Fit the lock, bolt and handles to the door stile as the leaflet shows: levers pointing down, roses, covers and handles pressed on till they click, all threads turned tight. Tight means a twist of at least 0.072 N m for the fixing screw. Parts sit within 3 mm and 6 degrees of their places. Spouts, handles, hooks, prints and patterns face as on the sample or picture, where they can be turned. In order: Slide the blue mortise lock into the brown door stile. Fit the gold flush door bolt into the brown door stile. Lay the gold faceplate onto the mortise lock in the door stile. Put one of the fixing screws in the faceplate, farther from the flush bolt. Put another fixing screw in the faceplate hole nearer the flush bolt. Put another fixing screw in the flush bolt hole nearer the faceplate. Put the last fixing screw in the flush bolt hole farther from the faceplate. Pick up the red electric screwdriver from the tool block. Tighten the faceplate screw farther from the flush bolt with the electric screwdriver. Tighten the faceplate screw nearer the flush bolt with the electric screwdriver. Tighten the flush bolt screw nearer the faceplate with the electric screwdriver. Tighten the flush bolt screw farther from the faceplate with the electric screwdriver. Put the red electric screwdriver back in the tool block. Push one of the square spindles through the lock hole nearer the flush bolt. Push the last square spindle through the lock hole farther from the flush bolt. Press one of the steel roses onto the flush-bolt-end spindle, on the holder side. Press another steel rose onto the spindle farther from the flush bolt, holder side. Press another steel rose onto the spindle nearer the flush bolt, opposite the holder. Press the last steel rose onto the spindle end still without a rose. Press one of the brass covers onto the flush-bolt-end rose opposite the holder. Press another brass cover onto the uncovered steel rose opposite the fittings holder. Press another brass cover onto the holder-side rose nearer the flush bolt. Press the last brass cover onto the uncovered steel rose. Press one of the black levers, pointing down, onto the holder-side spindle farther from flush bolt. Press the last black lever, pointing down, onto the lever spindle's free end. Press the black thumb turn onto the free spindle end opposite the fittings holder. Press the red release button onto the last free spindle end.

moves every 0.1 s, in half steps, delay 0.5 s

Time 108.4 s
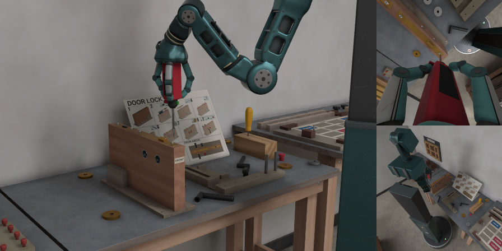C513 R487557589500600500580500440039t500476651i527516651m476514651e549545587

Ri449473454
Ri449473454
R500500500i449473454
R500508500502500502500t499540472i449473454
R500514500502500504500t499540472i449473454
R500518500t499540472i449474454m549471450
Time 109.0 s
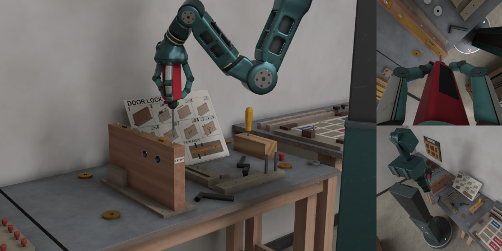C513 R487558589500600500580500440039t500476651i527516651m476514651e549545587

R500516500t499540472i449474454m549471450
R500516500t499540472i449474454m549471450
R500514500t499540472i449474454m549471450
R502516500t499540472i449474454
R502520500t499540472i449474454m549471450
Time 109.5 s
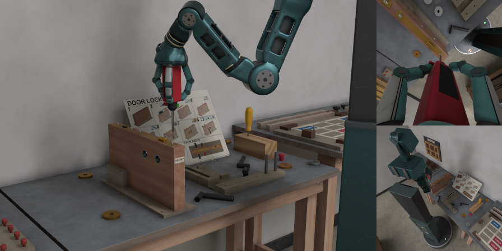C513 R487560589499600501580502440039t500476651i527516651m476514651e551545587

R500522500t499540472i449474454
Rt500541470m549472452
hold
R500522502500500498500
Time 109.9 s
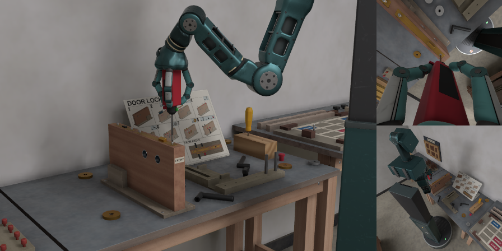C513 R487562589498600501580502440039t500476651i527516651m476514651e553546588

hold
hold
R500522500
hold
